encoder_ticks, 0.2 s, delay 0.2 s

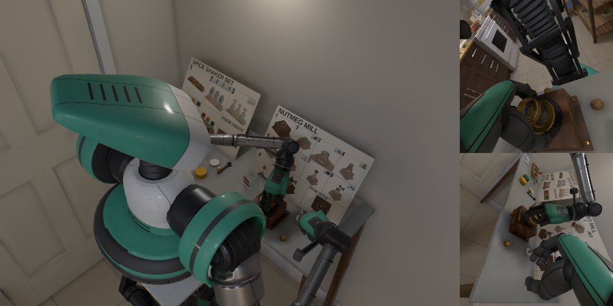R joints -17 30 12 129 64 -77 -63, 353 -230 1034, 29 -1 -96, 32 94 9, 27, tips 15 26 124, 24 68 126, 6 68 125, -10 40 66, -21 39 60. L joints 61 1 -73 45 88 -99 -119, 422 -11 956, 1 3 -100, 95 32 2, 58, tips 15 -9 124, 23 -83 125, 6 -81 125, -10 -43 56, -22 -42 51. Torso joints 437. Base. Camera -301 -533 2051, 51 51 -70, 70 -71 -1
1853,2386,2188,3515,2772,1168,1330,27,15,26,124,24,68,126,6,68,125,-10,40,66,-21,39,60,2736,2061,1220,2559,3053,919,691,58,15,-9,124,23,-83,125,6,-81,125,-10,-43,56,-22,-42,51,437,0,0,2048

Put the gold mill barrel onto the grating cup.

1853,2387,2191,3516,2774,1167,1329,27,15,26,124,24,68,125,6,68,126,-10,40,66,-21,40,60,2626,2270,1302,2870,3040,1190,1202,70,15,-4,124,23,-90,125,6,-89,125,-10,-42,60,-22,-40,57,436,0,0,2048
